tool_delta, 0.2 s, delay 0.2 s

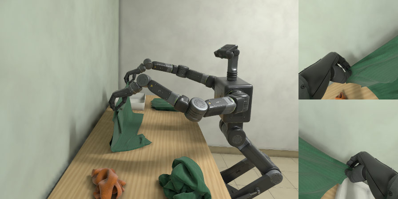R -148 411 1782, -25 97 1, -97 -25 5, 1, tips 16 45 121, 21 62 125, 4 61 124, -12 57 122, -28 58 109. L -161 412 1169, -24 97 1, 97 24 -4, 1, tips 15 -44 122, 18 -60 125, 4 -60 125, -12 -55 122, -28 -56 109. Base. Camera 678, 1 29 96, 100 -5 0

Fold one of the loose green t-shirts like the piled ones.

R500500499500500500499t503527484i499479492m500491496r500500500l500500500 L501500499500500500499t504472484i502521491m501511495r500502499l500500500 B500500500
